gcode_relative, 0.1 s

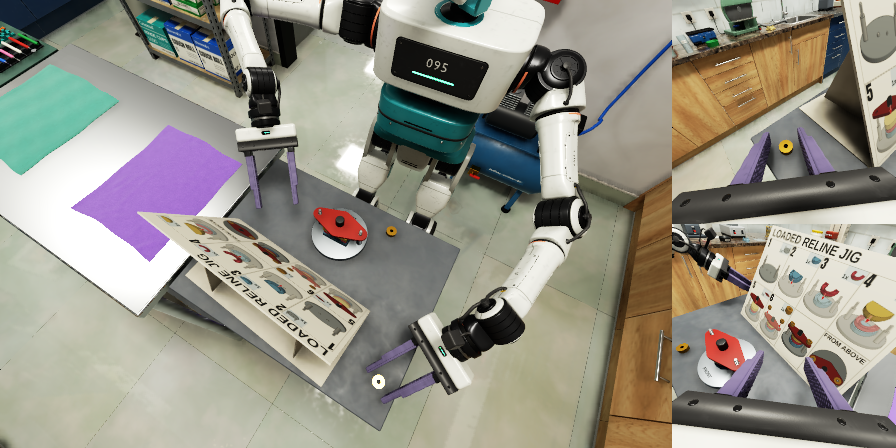R 532 -206 122, 65 45 -61, 57 -82 0, 74. L 761 169 44, 66 -48 -58, -59 -81 0, 49. Base. Camera 796 86 736, -40 -21 -89, -46 89 0

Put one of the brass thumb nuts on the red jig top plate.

T2 G91 G1 X0.0 Y0.0 Z-6.6
